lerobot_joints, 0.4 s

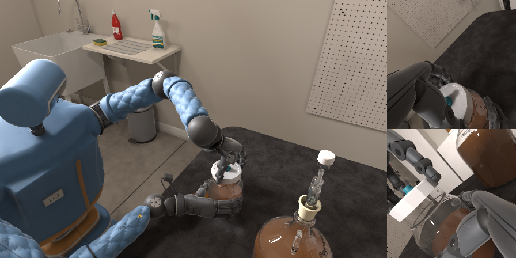R joints 83 -1 -78 79 -5 -38 152, 672 238 75, 20 96 -17, 98 -20 0, 96, tips 17 -8 123, 30 113 118, 6 111 122, -18 111 120. L joints 141 17 -117 67 91 -106 114, 690 240 173, 0 0 -100, -23 -97 0, 81, tips 17 4 124, 28 -91 125, 6 -96 124, -17 -91 121. Torso joints 133. Camera 901 -296 722, -44 69 -57, 85 52 -2
{"right_j1.pos": 83.5, "right_j2.pos": -1.5, "right_j3.pos": -77.6, "right_j4.pos": 79.1, "right_j5.pos": -4.8, "right_j6.pos": -38.3, "right_j7.pos": 152.1, "right_grip.pos": 100, "right_thumb_x.pos": 17.2, "right_thumb_y.pos": -8.5, "right_thumb_z.pos": 122.8, "right_index_x.pos": 29.9, "right_index_y.pos": 112.9, "right_index_z.pos": 117.9, "right_middle_x.pos": 5.6, "right_middle_y.pos": 110.9, "right_middle_z.pos": 122.2, "right_ring_x.pos": -18.3, "right_ring_y.pos": 110.5, "right_ring_z.pos": 119.5, "left_j1.pos": 140.7, "left_j2.pos": 17.1, "left_j3.pos": -117.1, "left_j4.pos": 66.8, "left_j5.pos": 91.3, "left_j6.pos": -106.2, "left_j7.pos": 114.1, "left_grip.pos": 85, "left_thumb_x.pos": 16.6, "left_thumb_y.pos": 4.0, "left_thumb_z.pos": 123.6, "left_index_x.pos": 27.6, "left_index_y.pos": -90.9, "left_index_z.pos": 124.9, "left_middle_x.pos": 5.6, "left_middle_y.pos": -96.4, "left_middle_z.pos": 124.5, "left_ring_x.pos": -16.6, "left_ring_y.pos": -91.4, "left_ring_z.pos": 121.4, "t1.pos": 133.5}

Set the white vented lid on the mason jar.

{"right_j1.pos": 83.5, "right_j2.pos": -1.5, "right_j3.pos": -77.5, "right_j4.pos": 78.8, "right_j5.pos": -4.6, "right_j6.pos": -38.2, "right_j7.pos": 152.2, "right_grip.pos": 93, "right_thumb_x.pos": 17.4, "right_thumb_y.pos": 23.6, "right_thumb_z.pos": 125.9, "right_index_x.pos": 35.9, "right_index_y.pos": 104.8, "right_index_z.pos": 120.9, "right_middle_x.pos": 4.6, "right_middle_y.pos": 98.4, "right_middle_z.pos": 123.7, "right_ring_x.pos": -22.3, "right_ring_y.pos": 100.5, "right_ring_z.pos": 122.6, "left_j1.pos": 139.9, "left_j2.pos": 17.5, "left_j3.pos": -117.2, "left_j4.pos": 67.6, "left_j5.pos": 90.9, "left_j6.pos": -105.6, "left_j7.pos": 114.9, "left_grip.pos": 68, "left_thumb_x.pos": 16.9, "left_thumb_y.pos": -13.0, "left_thumb_z.pos": 125.6, "left_index_x.pos": 26.7, "left_index_y.pos": -83.3, "left_index_z.pos": 125.7, "left_middle_x.pos": 5.6, "left_middle_y.pos": -89.9, "left_middle_z.pos": 124.5, "left_ring_x.pos": -16.6, "left_ring_y.pos": -88.3, "left_ring_z.pos": 120.9, "t1.pos": 133.2}
